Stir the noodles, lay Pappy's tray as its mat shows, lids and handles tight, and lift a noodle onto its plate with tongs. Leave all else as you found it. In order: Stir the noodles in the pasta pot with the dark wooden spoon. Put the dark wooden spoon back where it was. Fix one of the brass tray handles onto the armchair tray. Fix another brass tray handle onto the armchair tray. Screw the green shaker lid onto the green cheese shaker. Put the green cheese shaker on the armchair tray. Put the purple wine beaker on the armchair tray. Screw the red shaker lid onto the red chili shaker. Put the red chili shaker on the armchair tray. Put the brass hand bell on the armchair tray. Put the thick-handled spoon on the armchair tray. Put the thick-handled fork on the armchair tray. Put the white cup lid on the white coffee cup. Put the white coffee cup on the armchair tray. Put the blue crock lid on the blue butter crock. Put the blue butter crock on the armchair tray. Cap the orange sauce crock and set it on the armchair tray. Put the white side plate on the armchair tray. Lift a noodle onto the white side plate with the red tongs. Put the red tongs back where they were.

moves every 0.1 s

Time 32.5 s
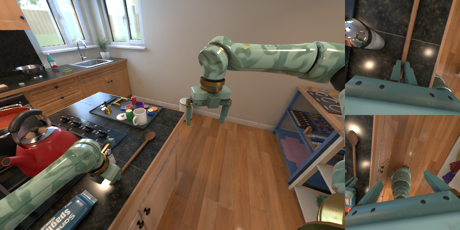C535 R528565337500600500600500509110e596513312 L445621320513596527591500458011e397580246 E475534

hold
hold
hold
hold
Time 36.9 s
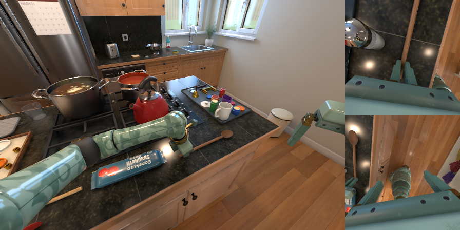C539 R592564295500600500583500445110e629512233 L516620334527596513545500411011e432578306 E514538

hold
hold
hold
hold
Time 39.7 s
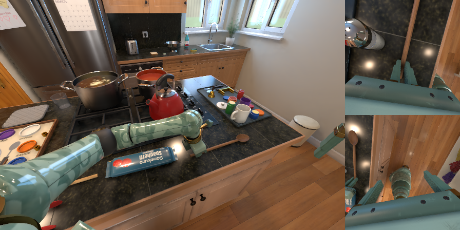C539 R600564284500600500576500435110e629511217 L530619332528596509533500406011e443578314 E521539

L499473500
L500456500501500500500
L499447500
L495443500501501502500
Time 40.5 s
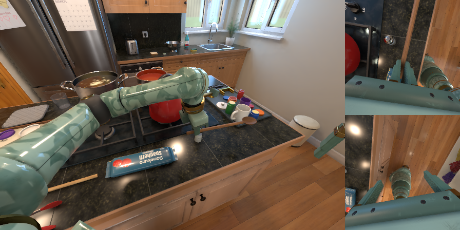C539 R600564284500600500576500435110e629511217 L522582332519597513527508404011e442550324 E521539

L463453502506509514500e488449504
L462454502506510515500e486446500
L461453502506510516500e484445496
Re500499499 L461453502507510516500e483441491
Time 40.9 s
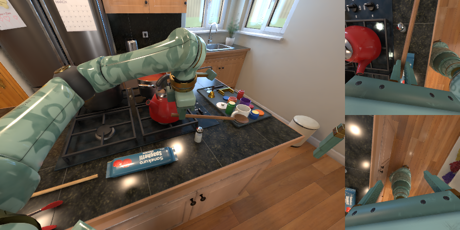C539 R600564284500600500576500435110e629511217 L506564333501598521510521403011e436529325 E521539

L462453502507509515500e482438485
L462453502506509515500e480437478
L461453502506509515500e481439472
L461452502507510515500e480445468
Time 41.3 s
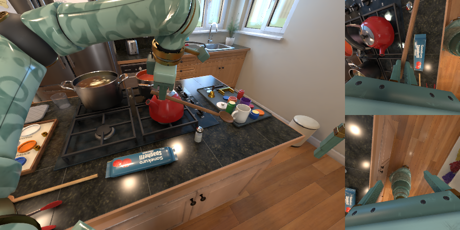C539 R600564284500600500576500435110e629511217 L491544334484593532491531405011e427504316 E521539

L461452502507510515500e481451465
L462453502506509515500e482457463
L462452502507509515500e482462462
L462452503507510515500e482470464
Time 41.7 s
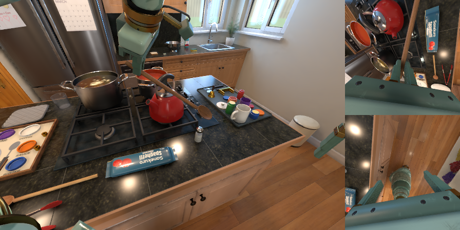C539 R600564284500600500576500435110e629511217 L475525335470584544471536411011e419486302 E521539

L461453504507510515500e481479468
L460456509507510516500e480488475
L459459513507510516500e479494479
L458462518508510516500e477503486
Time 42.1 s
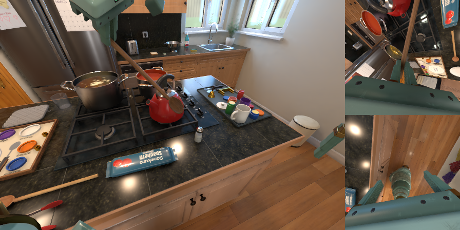C539 R600564284500600500576500435110e629511217 L459507339460572557451536420011e411480291 E521539

L457466522508510515500e475510492
L457472528507509515500
L457476533507509515500
L458483538507509515500e476536516
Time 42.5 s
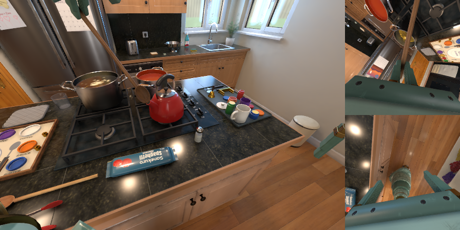C539 R600564284500600500576500435110e629511217 L442494350455556569434531432011e401488291 E521539

L459488541507509514500e478542518
L460493542506508513500e482547520
L461497543506507512500e485545517
L462499544506507512500e487539511
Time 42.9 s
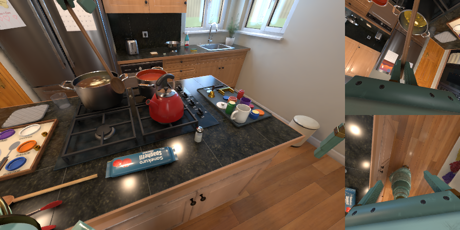C539 R600564284500600500576500435110e629511217 L426491368455542579421523443011e393505298 E521539

L462498544506507512500e488533506
L463499544506507511500
L463499544506508511500
L464500544506508511500
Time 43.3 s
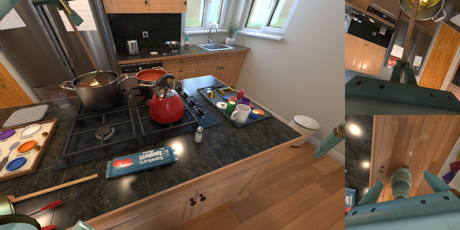C539 R600564284500600500576500435110e629511217 L410491386457529586413514452011e389516300 E521539

L465499544506508511500
L467499542506507511500
L469499538505507510500
L476499529504505508500
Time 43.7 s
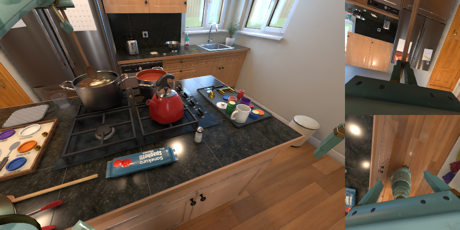C539 R600564284500600500576500435110e629511217 L397490404463517591408503462011e387520300 E521539

L484499519503504505500
L493500509502502503500
hold
L500499500
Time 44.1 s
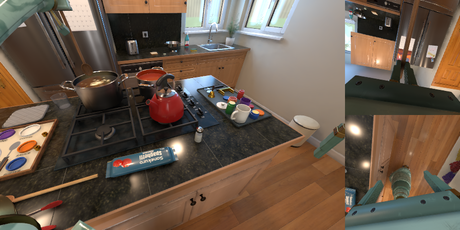C539 R600564284500600500576500435110e629511217 L392491409465512593407499465011e388521300 E521539

hold
L500501499
L502513498
L503526496
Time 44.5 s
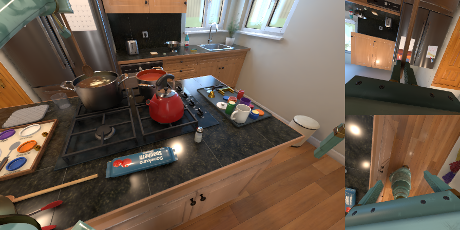C539 R600564284500600500576500435110e629511217 L393494409465512593406500465011e387522300 E521539

L504537495
L504543495
L504547494
L506547495
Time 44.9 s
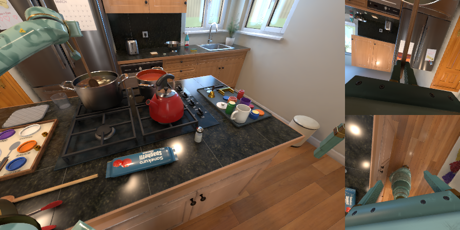C539 R600564284500600500576500435110e629511217 L395512407465512593406500465011e382529295 E521539

L511543499
L516538507e503504505
L519525521e513497518
L518512533e523493526
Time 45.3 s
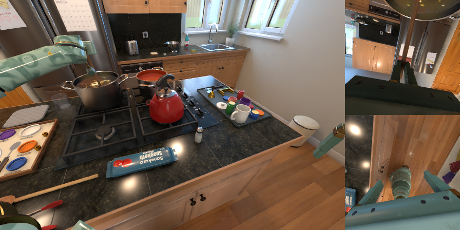C539 R600564284500600500576500435110e629511217 L401526413465513593406500465011e383531298 E521539

L506503540
L491499541
L473498532
L462498519
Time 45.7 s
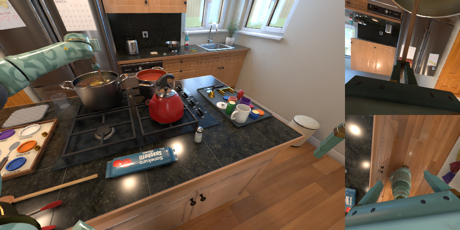C539 R600564284500600500576500435110e629511217 L396527428465513593406500465011e393529307 E521539

L456498501
L458499486
L467499470
L481499460
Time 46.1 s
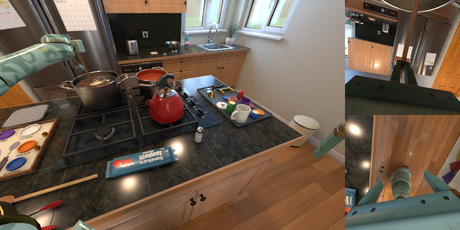C539 R600564284500600500576500435110e629511217 L381527421465513593406500465011e386530301 E521539

L499499457
L516499460
L532499472
L541499486
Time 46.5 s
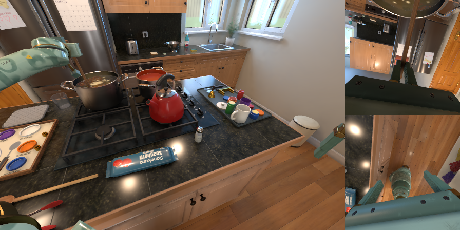C539 R600564284500600500576500435110e629511217 L389527406465512593406500465011e378533290 E521539

L543499505
L539499520e520491528
L526499533e526489531
L511498540
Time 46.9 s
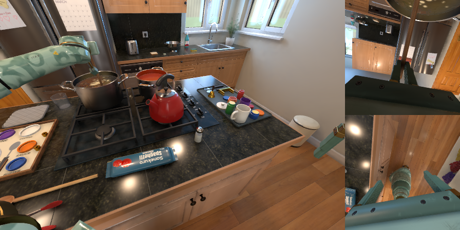C539 R600564284500600500576500435110e629511217 L402527416465513593406500465011e385530300 E521539

L493499541
L477499535
L464499521
L457499506
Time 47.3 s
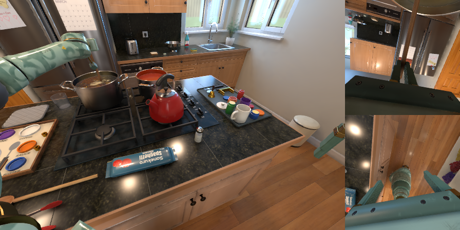C539 R600564284500600500576500435110e629511217 L392527428465513593406500465011e394529307 E521539

L457499488
L464499473
L479500461
L495500457
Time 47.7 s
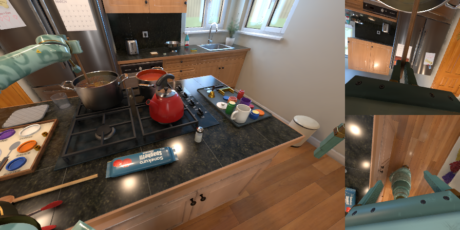C539 R600564284500600500576500435110e629511217 L381527417465513593406500465011e384531298 E521539

L514499460
L529499468
L539499484
L543500499
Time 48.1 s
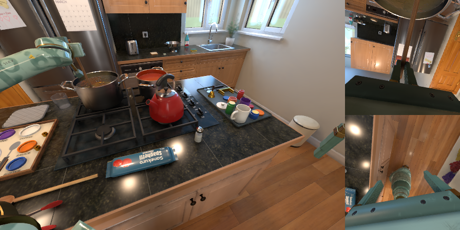C539 R600564284500600500576500435110e629511217 L392527406465513593406500465011e378533291 E521539

L540500518e520491527
L532500528e524490530
L518499521e518493521
Le507498507
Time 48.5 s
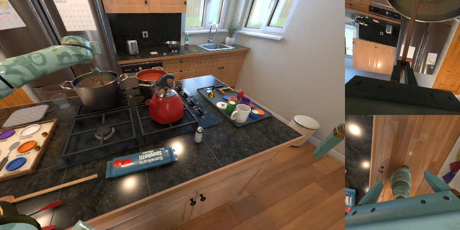C539 R600564284500600500576500435110e629511217 L403527414465513593407500464011e386530300 E521539

L500498500
hold
L500500502
L497500517
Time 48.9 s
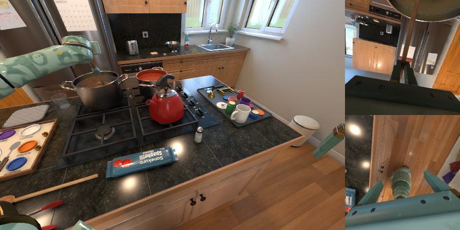C539 R600564284500600500576500435110e629511217 L403527416465513593406500465011e386530301 E521539

L492499533
L480499535
L468499527
L458499510
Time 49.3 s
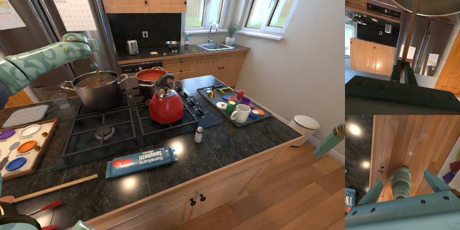C539 R600564284500600500576500435110e629511217 L394527429465513593406500465011e393529307 E521539

L456499493
L463499476
L474499465
L492500459
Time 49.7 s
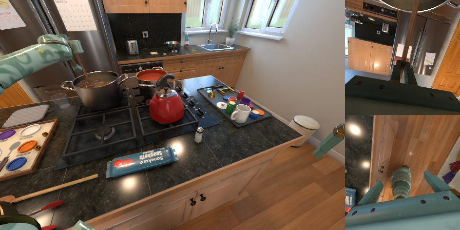C539 R600564284500600500576500435110e629511217 L380527418465513593406500465011e385531299 E521539

L508500457
L524499465
L535499477
L534500490
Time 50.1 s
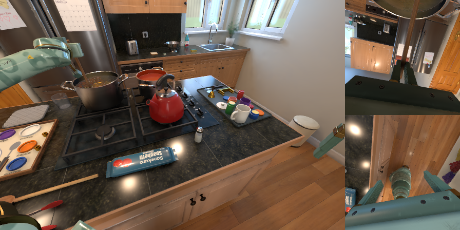C539 R600564284500600500576500435110e629511217 L391527406465512593406500465011e378533290 E521539

L526500498
L504500500
L483500500
L468499506
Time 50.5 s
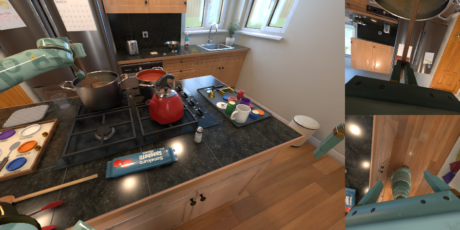C539 R600564284500600500576500435110e629511217 L390527406465513593406500465011e378533291 E521539

L465499516
Re500500499 L472499528e510493514
L484499536
L500497539
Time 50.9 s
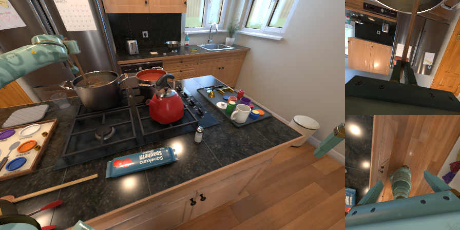C539 R600564284500600500576500435110e629511217 L380526418465513593406500465011e381531295 E521539

L515499537
L529499528
L538499517
L541499502
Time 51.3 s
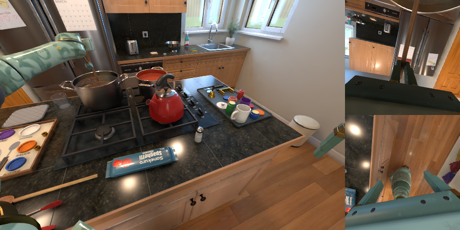C539 R600564284500600500576500435110e629511217 L392527429465513593406500465011e393529306 E521539

L539498488
L528492481
L514485481
L502477487
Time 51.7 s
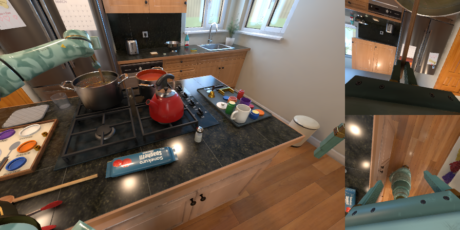C539 R600564284500600500576500435110e629511217 L402522422465513593406500465011e391528305 E521539

L496472493
L493470496
L493469497e501489498
L494464498e504486500
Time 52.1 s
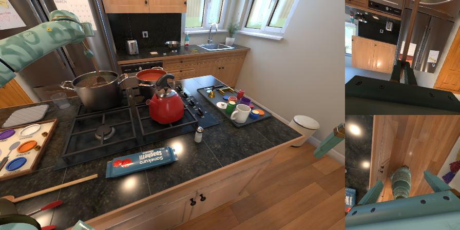C539 R600564284500600500576500435110e629511217 L399512420465513593406500465011e391525304 E521539

L497457498e508482502
L499453499
L500453499
L501463499
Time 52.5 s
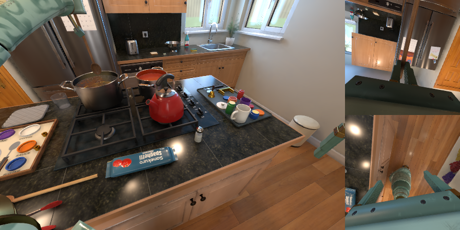C539 R600564284500600500576500435110e629511217 L399491420465513593406500465011e396517306 E521539

L500475499
L499486499
hold
hold
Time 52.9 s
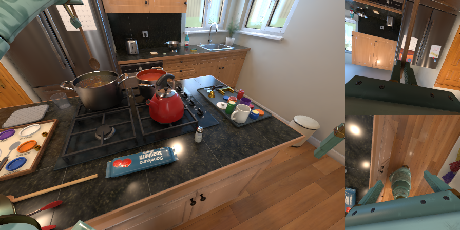C539 R600564284500600500576500435110e629511217 L399486420465513593406500465011e398514307 E521539

hold
hold
hold
hold
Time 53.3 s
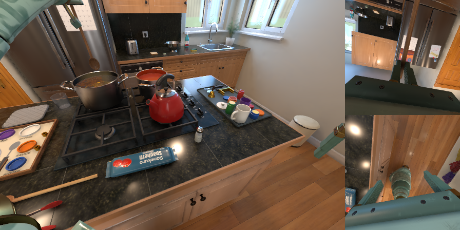C539 R600564284500600500576500435110e629511217 L399486420465513593406500465011e398514307 E521539

hold
L506500488499498497500
L514500475498497495500
L523500462497495493500
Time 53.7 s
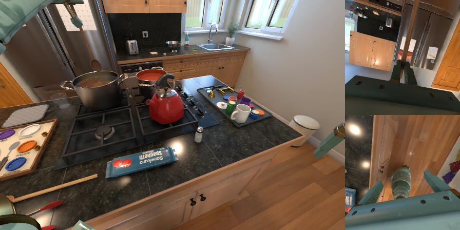C539 R600564284500600500576500435110e629511217 L402487413463516592408503462011e396514306 E521539

L528501455496494490500
L531502451495493489500
L530502451494493490500e498490494
L530502451494493490500
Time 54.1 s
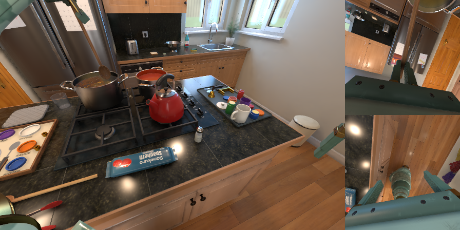C539 R600564284500600500576500435110e629511217 L414488393458527586413514453011e393513303 E521539

L530502450495493489500
L531502450495493489500
L532501450495492490500
L533501451494493490500e510471492
